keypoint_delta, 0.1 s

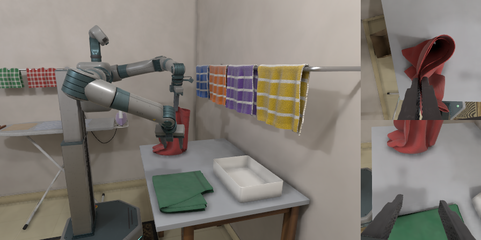R -37 392 1046, 7 74 67, 99 0 -10, 69. L -31 270 1392, -7 96 27, 24 28 -93, 5. Base. Camera 1392, 0 24 97, 100 0 0

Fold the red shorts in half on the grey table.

R500500500 L500500500499497505501500496 B500500500
